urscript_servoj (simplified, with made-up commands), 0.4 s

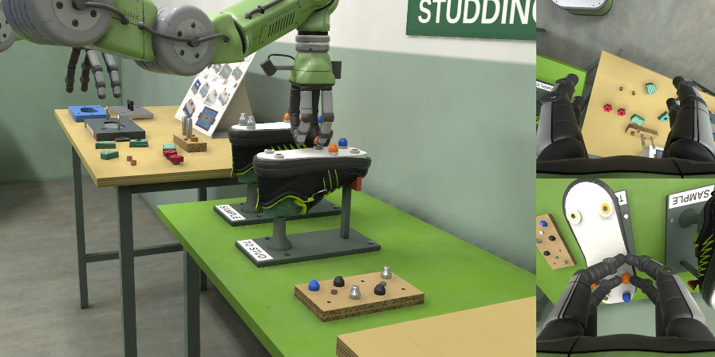R joints -1 26 38 49 121 147 61, 617 -192 962, 0 0 -100, 50 87 0, 0, tips 18 -6 146, 18 7 146, -18 14 146, -18 -14 146. L joints 21 -9 82 46 105 164 -5, 483 350 1006, 0 0 -100, 0 100 0, 126, tips 18 74 147, 18 -74 147, -18 -74 147, -18 74 147. Torso joints 742. Base. Camera -193 -936 1159, 67 70 -24, 73 -69 2
right: servoj([-0.0115, 0.4493, 0.6558, 0.8504, 2.1074, 2.5582, 1.0714])
right: rq_move(255)
right: set_thumb([0.018, -0.006, 0.146])
right: set_index([0.018, 0.007, 0.146])
right: set_middle([-0.018, 0.014, 0.146])
right: set_ring([-0.018, -0.014, 0.146])
left: servoj([0.3632, -0.1635, 1.4259, 0.7997, 1.8388, 2.8685, -0.0914])
left: rq_move(0)
left: set_thumb([0.018, 0.074, 0.147])
left: set_index([0.018, -0.074, 0.147])
left: set_middle([-0.018, -0.074, 0.147])
left: set_ring([-0.018, 0.074, 0.147])
set_torso([0.742])
set_base([0.000, 0.000, 0.0000])

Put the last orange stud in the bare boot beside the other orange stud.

right: servoj([-0.0237, 0.5888, 0.4020, 0.9822, 2.0847, 2.5977, 1.9612])
right: set_thumb([0.018, -0.004, 0.145])
right: set_index([0.018, 0.003, 0.144])
right: set_middle([-0.018, 0.011, 0.144])
right: set_ring([-0.018, -0.008, 0.145])
left: servoj([0.3627, -0.1621, 1.4257, 0.7982, 1.8384, 2.8688, -0.0913])
set_base([0.000, 0.000, -0.0003])
